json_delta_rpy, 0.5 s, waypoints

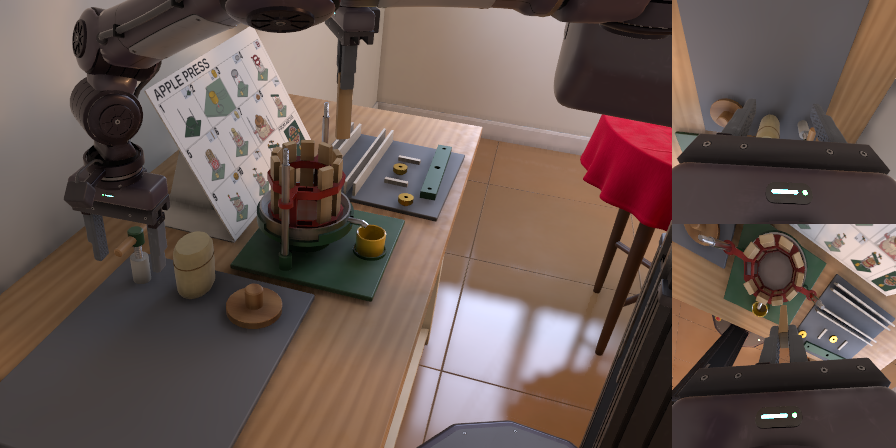R 462 -87 300, 0 -1 -100, 63 -78 1, 11. L 601 301 153, 0 0 -100, 99 17 0, 74. Base. Camera 99 827 663, 31 -78 -55, -92 -40 5

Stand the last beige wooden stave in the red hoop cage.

{"right": {"position": {"x": 16.9, "y": 99.0, "z": -11.3}, "rotation": {"roll": 0.1, "pitch": 0.0, "yaw": -14.2}, "grip": 0.08}, "left": {"position": {"x": 0.0, "y": 0.9, "z": -0.4}}}
